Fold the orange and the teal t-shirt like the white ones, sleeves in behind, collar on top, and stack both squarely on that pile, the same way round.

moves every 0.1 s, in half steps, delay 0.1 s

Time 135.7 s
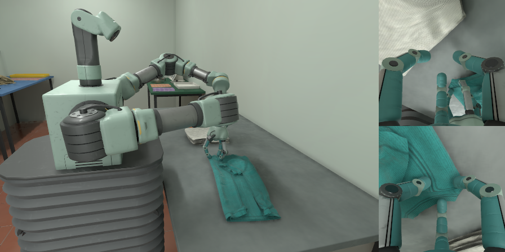C519 R531616480500600500449500586040t500472647i524514647m476514647e521543411 L537598519500600500600500501041t500528647i525486647m476486647e472520541

hold
hold
Ri499500500
L501498496
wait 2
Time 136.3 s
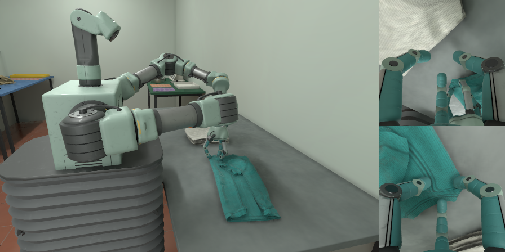C519 R532616480500600500449500586040t500472646i524514647m476514647e521544411 L537598519500600500600500501041t500528647i525486647m476486647e472520541

L501496497
hold
hold
hold
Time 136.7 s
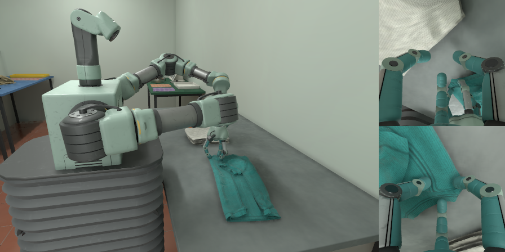C519 R532616480500600500449500586039t500472646i524514646m476514647e521544411 L537598519500600500600500501041t500528647i525486647m476486647e473520540

hold
Rt500499500
hold
Rt500501500i498499500m502499499
Rt500505499i494496498m507496497
Rt500511497i486492495m515491494
Rt500515494i481489491m519489491
R497502497t500511496i487493494m513492494
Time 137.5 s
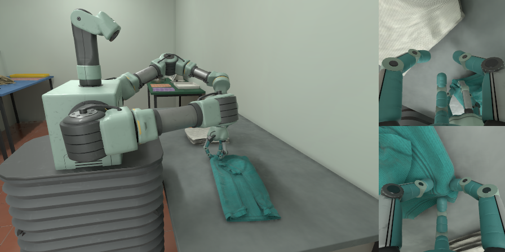C519 R532616480500600500449500586021t500479644i516509644m485509643e521544411 L537598519500600500600500501041t500528647i525486647m476486647e473520540

Rt500504499i496498499m504498499
Rt500499502i502501502m498501502
Rt500497502i503502503m497502503
Rt500497502i504502503m497502503
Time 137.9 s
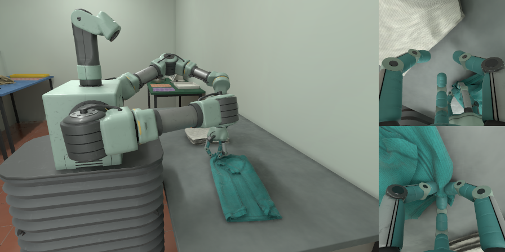C519 R532617480500600500449500586011t500484643i511506642m489506642e521544411 L537598519500600500600500501041t500528647i525486647m476486647e473520540

Rt500496502i504503502m496502502
Rt500496503i505503503m495503503
Rt500495503i506503503m494503503
Rt500498503i503502503m497502503
Rt500501500i497498499m504498498
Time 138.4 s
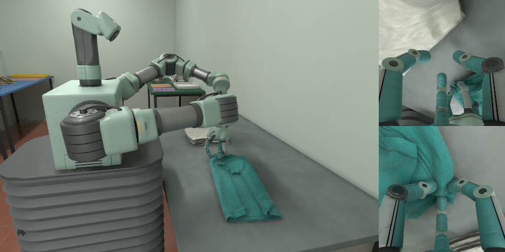C519 R532616480500600500449500586019t500482645i515509645m484509646e521544411 L537598519500600500600500501041t500528647i525486647m476486647e473520540

Rt500507497i489494495m513493494
Rt500509496i487492493m514492492
Rt500505498i492496496m508495496
Rt500507497i490495495m510495495
